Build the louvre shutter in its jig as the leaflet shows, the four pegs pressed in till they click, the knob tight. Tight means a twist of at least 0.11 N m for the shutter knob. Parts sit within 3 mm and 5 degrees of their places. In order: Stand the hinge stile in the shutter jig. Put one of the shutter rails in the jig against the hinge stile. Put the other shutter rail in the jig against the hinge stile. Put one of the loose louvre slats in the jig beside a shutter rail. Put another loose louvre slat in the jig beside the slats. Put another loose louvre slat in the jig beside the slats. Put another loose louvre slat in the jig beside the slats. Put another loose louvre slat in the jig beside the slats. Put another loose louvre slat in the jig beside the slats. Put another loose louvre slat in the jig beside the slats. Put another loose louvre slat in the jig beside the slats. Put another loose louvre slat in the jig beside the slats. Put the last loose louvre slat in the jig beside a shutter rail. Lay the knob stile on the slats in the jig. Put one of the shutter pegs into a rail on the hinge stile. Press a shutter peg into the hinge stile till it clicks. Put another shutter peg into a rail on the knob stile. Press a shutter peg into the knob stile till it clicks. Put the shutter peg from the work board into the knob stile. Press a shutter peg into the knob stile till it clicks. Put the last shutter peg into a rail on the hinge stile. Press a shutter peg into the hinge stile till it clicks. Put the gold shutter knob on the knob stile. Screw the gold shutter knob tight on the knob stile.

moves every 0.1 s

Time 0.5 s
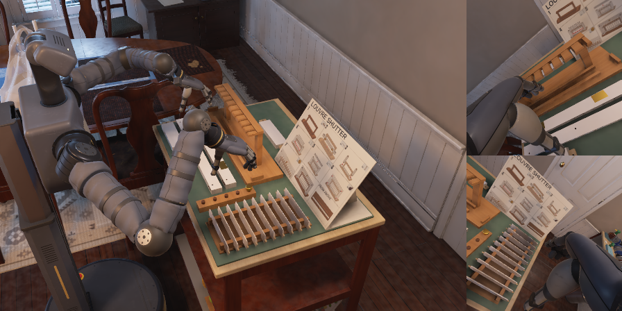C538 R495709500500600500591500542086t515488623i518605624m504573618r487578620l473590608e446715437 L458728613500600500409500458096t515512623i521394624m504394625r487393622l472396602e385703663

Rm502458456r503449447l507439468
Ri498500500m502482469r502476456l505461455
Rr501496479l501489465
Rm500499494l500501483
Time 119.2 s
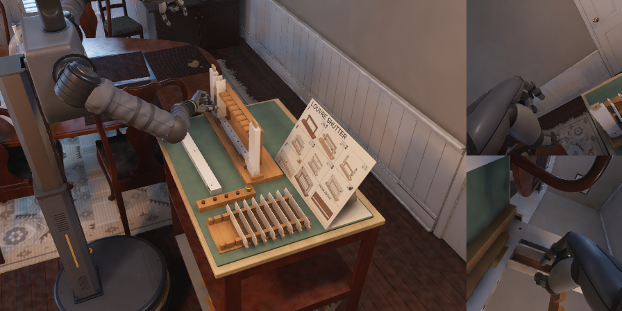C538 R470759662587535536464494593005t515532624i516562625m507543573r490539564l478539559e445710549 L436672691531594515416535457043t515493624i515414625m506457574r490460566l478461559e333656714

R479492481497511503500m500500502
R485489476496517504500
R492487474496519505500r500500501
R498487473496519505500e500500497
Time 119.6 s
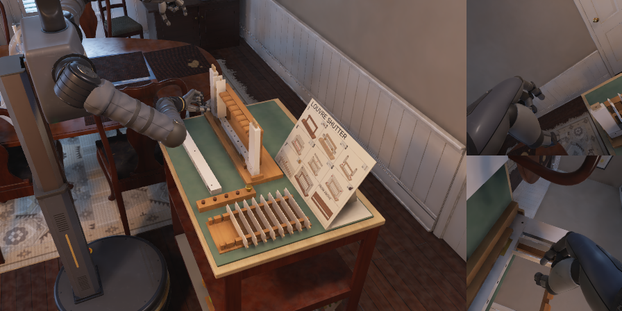C538 R465754650590542513487498599005t515532624i516562625m507543574r490540566l478539560e445712546 L436672691531594515416535458043t515493624i515414625m506457574r490460566l478461559e333656714

R501487472497519505500
R504487471498519506500
R505487469499519507500
R507487467501518508500
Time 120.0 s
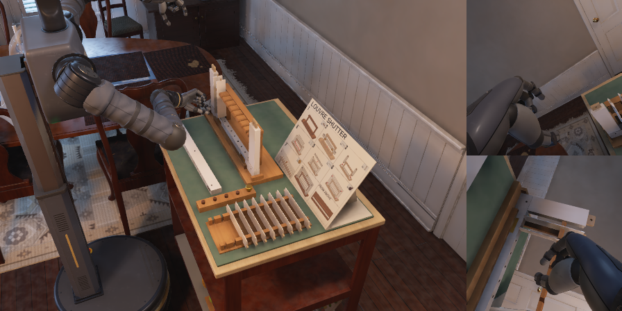C538 R466749637585551488514500599005t515532624i516562625m507543574r490540566l478539560e445713543 L436672691531594515416535458043t515493624i515414625m506457574r490460566l478461559e333656714

R508488465502518508500e502501486
R509489463503518509500e503500484
R510490462504517509500
R511491460504516510500
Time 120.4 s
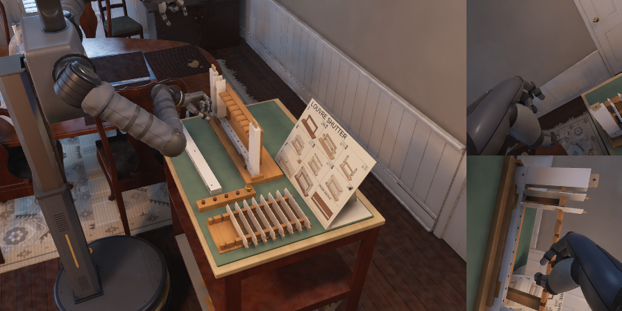C538 R470745620572563471538499593005t515532624i516562625m507543574r490540566l478539560e446713535 L436672691531594515416535457043t515493624i515414625m506457574r490460566l478461559e333656714

R513492458505516511500
R513494456506515512500
R513495454506514512500e501495463
R514496453507513512500e500492460
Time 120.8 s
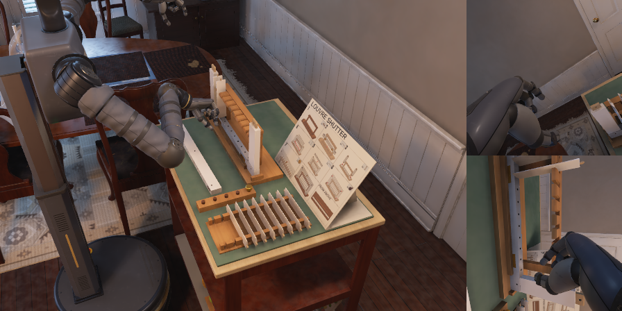C538 R475743600552577464557500582005t515532624i516562625m507543574r490540566l478539560e446713520 L436672691531594515416535458043t515493624i515414625m506457574r490460566l478461559e333656714

R515498452508512512500e497490456
R515500451509512513500e494488452
R514502450509511514500
R515504449509510514500
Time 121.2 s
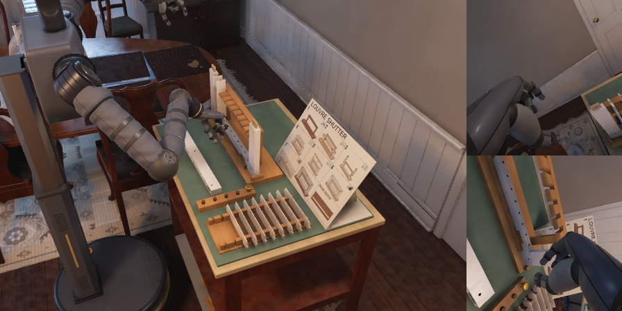C538 R481744579529590468570503572005t515532624i516562625m507543574r490540566l478539560e444708500 L436672691531594515416535458043t515493624i515414625m506457574r490460566l478461559e333656714

R515506448509509514500
R515509447510508514500
R515511446511508514500
R515514446511508514500
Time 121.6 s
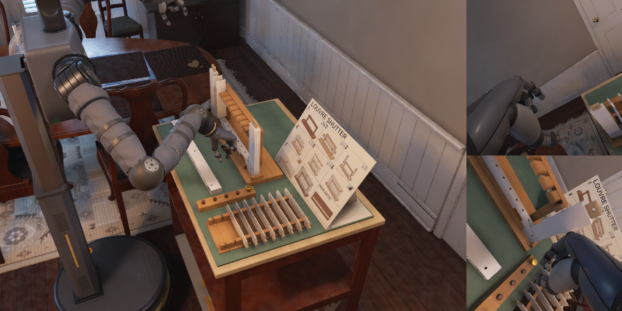C538 R487749556506598480577509563005t515532624i516562625m507543574r490540566l478539560e437697478 L436672691531594515416535458043t515493624i515414625m506457574r490460566l478461559e333656714

R515516446511508513500
R514519447512508512500
R513522448513508512500
R511526450513508510500
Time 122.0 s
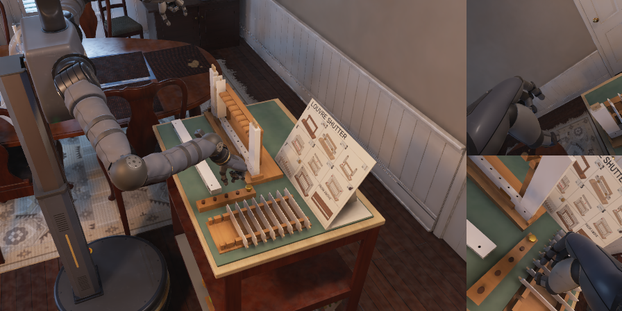C538 R492758534486599498582513556005t515532624i516562625m507543574r490540566l478539560e429685465 L436672691531594515416535458043t515493624i515414625m506457574r490460566l478461559e333656714

R510528453514510508500
R508530460514512505500
R506530468515513502500
R502526478513511500500
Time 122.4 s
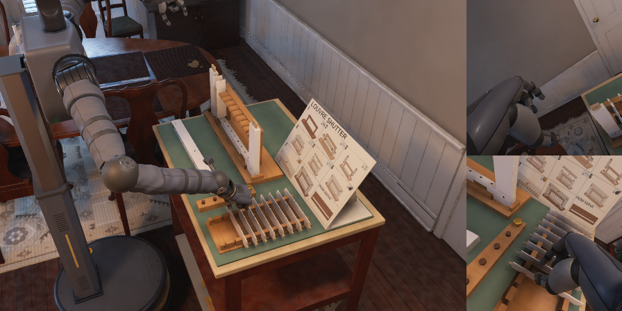C538 R495771519481596522590508543005t515532624i516562625m507543574r490540566l478539560e425683461 L436672691531594515416535458043t515493624i515414625m506457574r490460566l478461559e333656714

R500519488510509499500e494507499
R500511495507506499500e497505500
R500505499503503499500e498503500
hold
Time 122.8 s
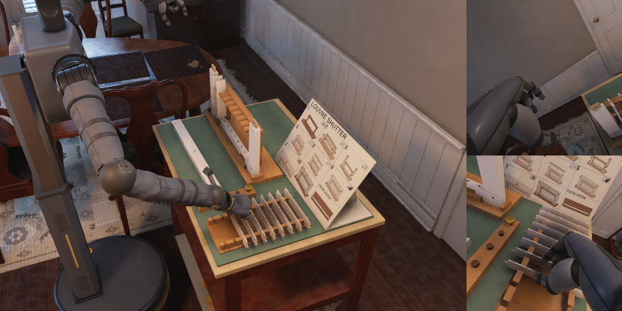C538 R496775517485594531593503537005t515532624i516562625m507543574r490540566l478539560e423685461 L436672691531594515416535457043t515493624i515414625m506457574r490460566l478461559e333656714

hold
hold
R499506500
R498513500
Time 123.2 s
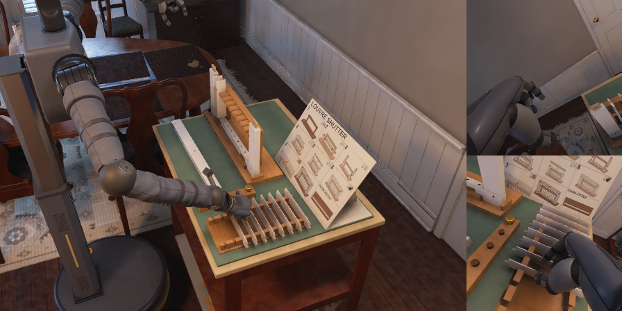C538 R495776517484594531593503537005t515532624i516562625m507543574r490540566l478539560e423686461 L436672691531594515416535458043t515493624i515414625m506457574r490460566l478461559e333656714

R498516501
R500514501
R500511500
R500508499
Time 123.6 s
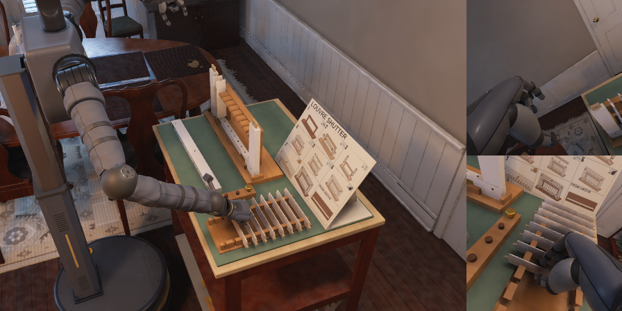C538 R495782518485594531593503537005t515532624i516562625m507543574r490540566l478539560e422691463 L436672691531594515416535458043t515493624i515414625m506457574r490460566l478461559e333656714

hold
hold
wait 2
Rt500504500i500497500
Ri500496500
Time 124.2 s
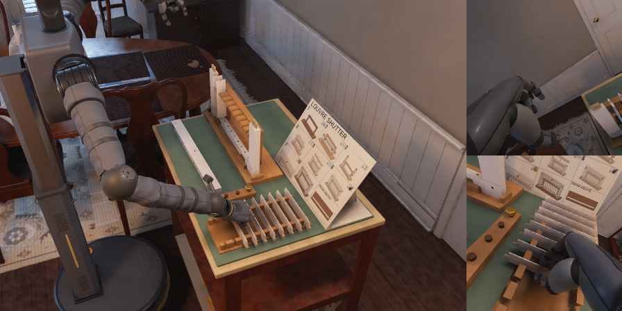C538 R495783518485594531593503537005t515533624i516562625m507543574r490540566l478539560e422692464 L436672691531594515416535458043t515493624i515414625m506457574r490460566l478461559e333656714

Rt500504500i500496500
Rt500504500i500496500
Rt500504500i501496500
Rt500504500i501495500
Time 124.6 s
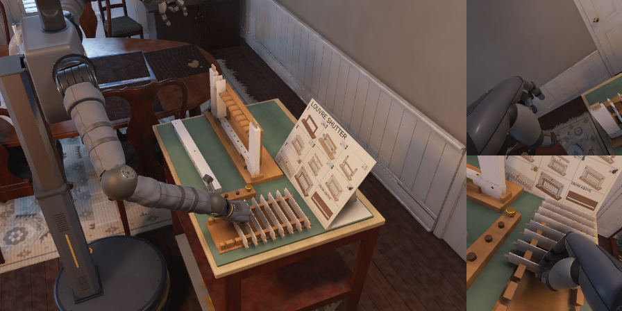C538 R495783518485594531593503537000t515537624i516557626m507543574r490540566l478539560e422692464 L436672691531594515416535458043t515493624i515414625m506457574r490460566l478461559e333656714

Rt500501499i500498499
Rt501507497i501493497m500500498r500500499l501500499
Rt501512495i502488495m500500497r500500497l501500497
Rt501514495i502487495m500500497
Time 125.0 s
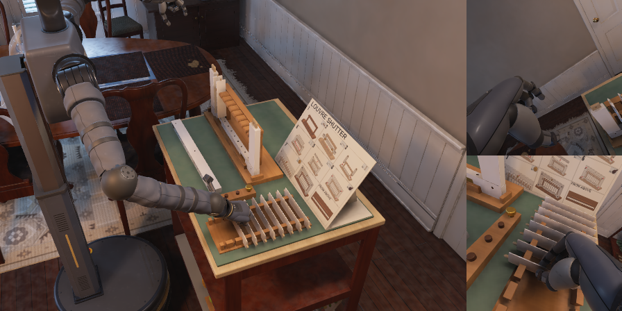C538 R495783518485594531593503537000t515538624i516556625m507543573r490540565l479539559e422692464 L436672691531594515416535458043t515493624i515414625m506457574r490460566l478461559e333656714

Rm500500497r500500497
Rm500500497r500500497l501501497
Rm500500497
R500497500m500500497r500500497
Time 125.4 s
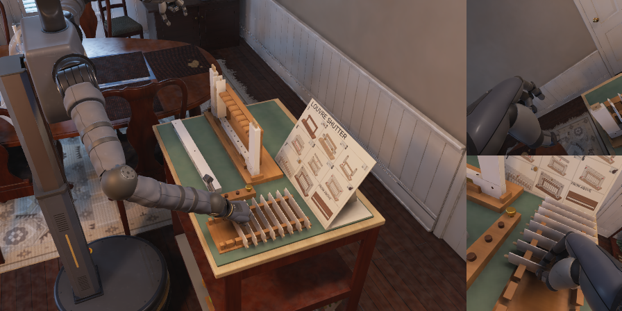C538 R495782518485594531593503537000t515539624i516555625m507543569r490540561l479540555e422692464 L436672691531594515416535457043t515493624i515414625m506457574r490460566l478461559e333656714

R500493500m500500497r500501497l500500498
R500487500
R499483501m500500497r500501498l500500498
R499478500
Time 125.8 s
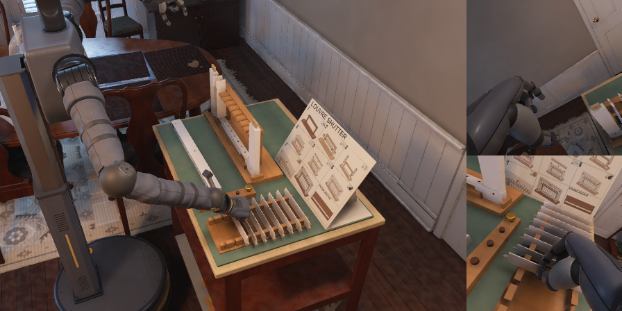C538 R495777518485594531593503537000t515539624i516555625m507544565r490541558l479540553e423688462 L436672691531594515416535458043t515493624i515414625m506457574r490460566l478461559e333656714

R500476501499499501500
R502480506496494502500t502512496m500501498r500501499l500501499
R503486514492488502500
R503486525489486499500
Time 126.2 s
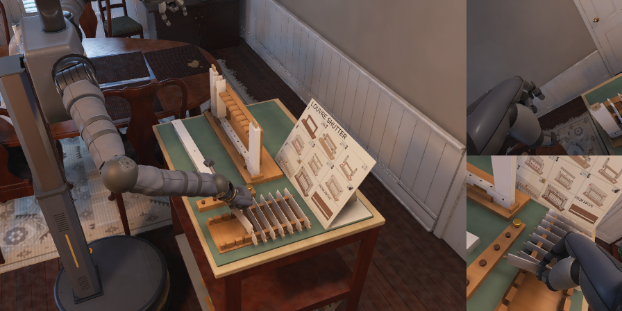C538 R495769520481595523589507545000t515539624i516555625m507544563r490541557l478541552e425683461 L436672690531594516416535458043t515493624i515414625m506457574r490460566l478461559e333656714

R503482535488486495500r499501499l500501499
R501478542489487492500
R498476547489489489500
R494477550489491487500
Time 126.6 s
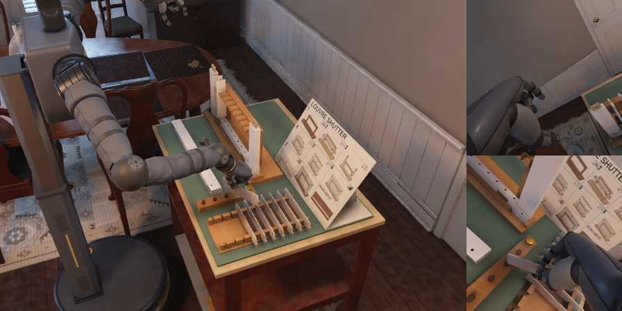C538 R496760539492600501579506561000t515539624i516555625m507545563r490542556l478542551e430685465 L436672691531594516416535457043t515493624i515414625m506457574r490460566l478461559e333656714

R493478552489491486500
R491481553489491486500
R489483553489492486500
R487485552489492487500
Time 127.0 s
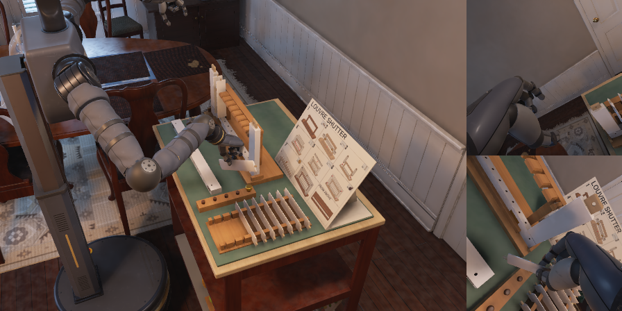C538 R492751561513598485572501570000t515539624i516555625m507545563r490542556l478542551e435696476 L436672691531594516416535457043t515493624i515414625m506457574r490460566l478461559e333656714

R485487550489492487500e517524539
R484490549489492486500e516523542
R484493548489492486500e514522544
R483495546489491487500
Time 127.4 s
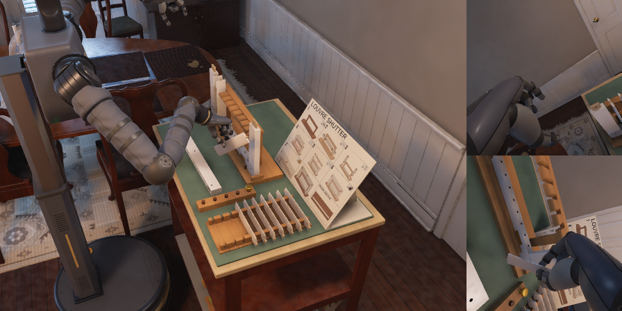C538 R486747582535590473563499578000t515539624i516555625m507545563r490542556l478542551e442706494 L436672691531594516416535457043t515493624i515414625m506457574r490460566l478461559e333656714

R483496544490490487500
R484499542491490486500
R484500540491490486500
R484501538492490486500
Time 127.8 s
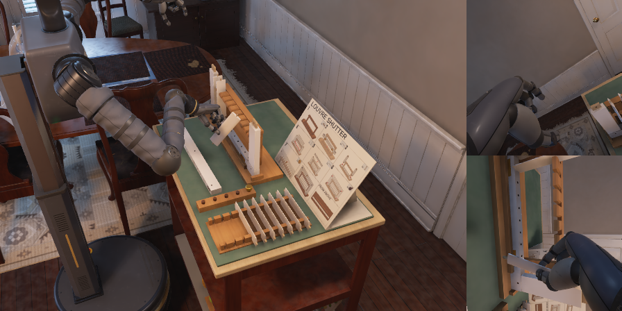C538 R480746598554578468552499586000t515539624i516555625m507545563r490542556l478542551e444713512 L436672691531594516416535457043t515493624i515414625m506457574r490460566l478461559e333656714

R485502537493489486500
R487504535494488486500e501505529
R488505533495488486500e501503526
R489505532495488486500e499502522
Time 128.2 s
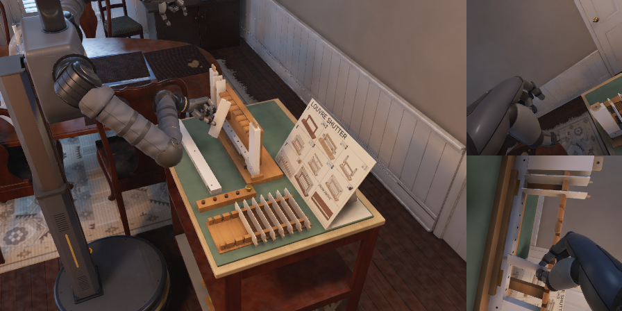C538 R474747615576559474534498594000t515539624i516555625m507545563r490542556l478542551e444716525 L436672691531594515416535457043t515493624i515414625m506457574r490460566l478461559e333656714

R489505531496487486500e498502520
R491506529498486486500e498502516
R492507528498486487500e499501513
R494506527499486487500e500500512
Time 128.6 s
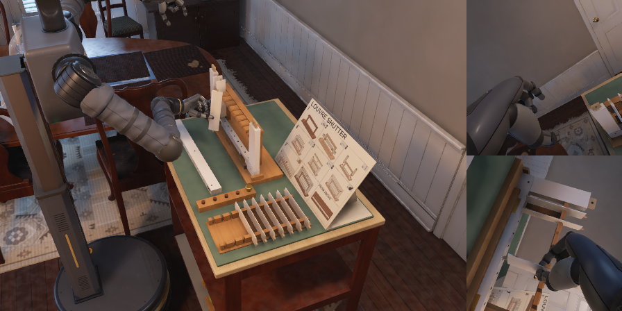C538 R471749629591541488514497599000t515539624i516555625m507545563r490542556l478542551e443716532 L436672691531594515416535457043t515493624i515414625m506457574r490460566l478461559e333656714

R495506526500486487500e500499510
R497508524500485488500
R498508524501484489500
R500508523501484489500
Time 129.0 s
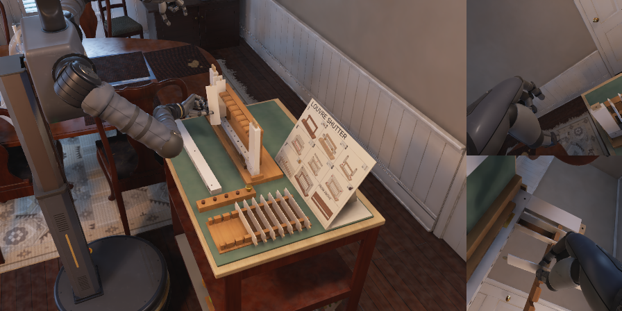C538 R469751640597524510491495600000t515539624i516555625m507545563r490542556l478542551e443716536 L436672691531594515416535458043t515493624i515414625m506457574r490460566l478461559e333656714

R502508523502484489500
R505509522502484489500
R508509521502485490500
R511509517502487492500
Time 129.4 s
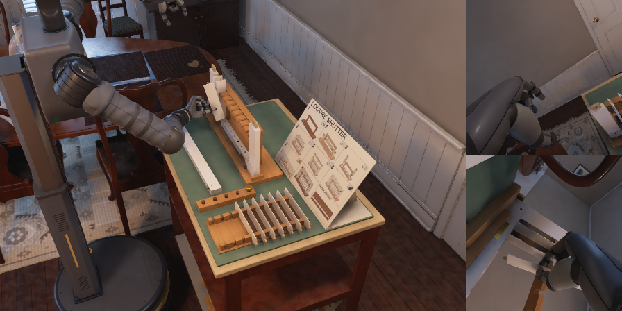C538 R472755651595507532469496595000t515539624i516555625m507545563r490542556l478542551e443715540 L436672691531594515416535457043t515493624i515414625m506457574r490460566l478461559e333656714

R511508512502490494500
R507504506501494497500
R502501501
hold
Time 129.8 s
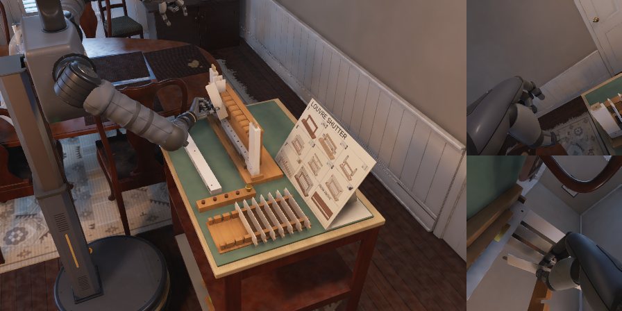C538 R474756653592503539461496592000t515539624i516555625m507545563r490542556l478542551e444714543 L436672691531594515416535457043t515493624i515414625m506457574r490460566l478461559e333656714

R500500499
hold
R502502499500499502500
R504505499501498503500e504496500
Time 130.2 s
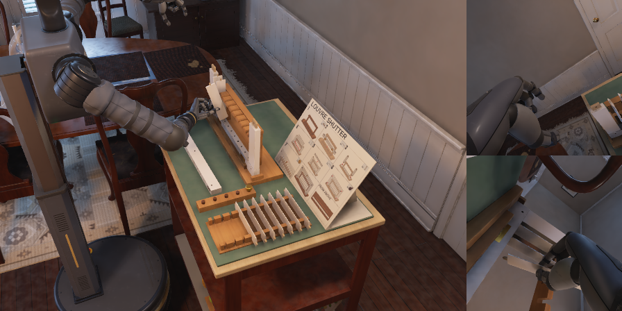C538 R475757653592505540461495592000t515539624i516555625m507545563r490542556l478542551e444714542 L436672691531594515416535457043t515493624i515414625m506457574r490460566l478461559e333656714

R504505499501498503500
R502504500500499502500
R502503501499500504500
R503501502498500506500t503512496r500501500
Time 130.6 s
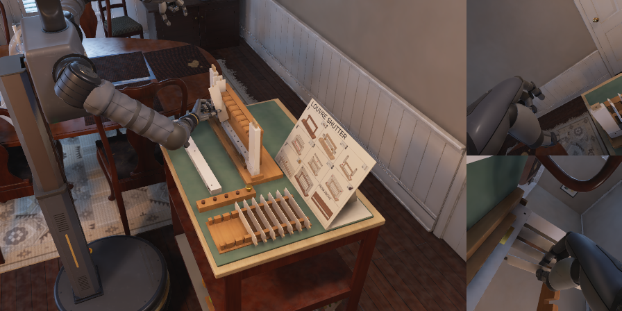C538 R476759653591510541460493591000t515539624i516555625m507545563r490542556l478542551e445713543 L436672691531594515416535457043t515493624i515414625m506457574r490460566l478461559e333656714

R503500501498500504500
R501500500
hold
hold
R503498501498500505500
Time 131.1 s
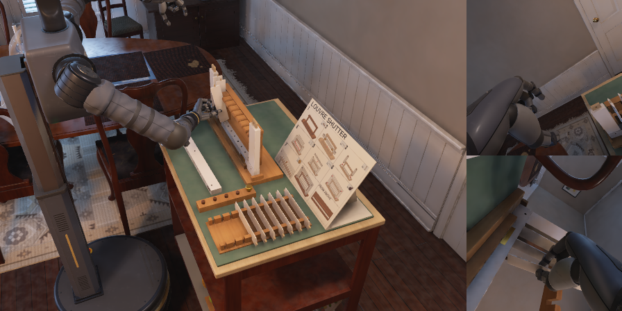C538 R476759654590513541460494591000t515539624i516555625m507545563r490543556l478542551e446712543 L436672691531594515416535458043t515493624i515414625m506457574r490460566l478461559e333656714

R506497502495499509500
R508497503495499510500
R507499503496500510500
R506500502497500509500
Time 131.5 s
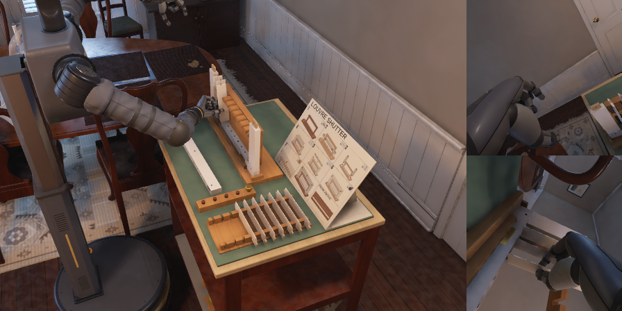C538 R479759655587528540460494592000t516539624i516555625m507545563r490543556l478542551e449708542 L436672691531594515416535458043t515493624i515414625m506457574r490460566l478461559e333656714

R504501501498500506500
R502501500499500503500
R500500500
hold
